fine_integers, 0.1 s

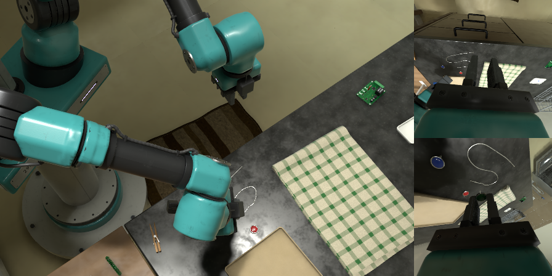R 723 -58 92, 11 50 -86, -53 76 38, 18. L 617 159 193, 0 0 -100, 52 85 0, 22. Camera 869 -393 1080, -25 41 -88, 88 48 -2
72299,-5824,9172,-7346,27101,6867,1804,61721,15888,19258,-8503,-30204,32,2223

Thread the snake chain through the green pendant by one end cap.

71697,-7595,10387,-6104,26734,8661,0,62256,15178,17858,-10873,-29516,-34,2023
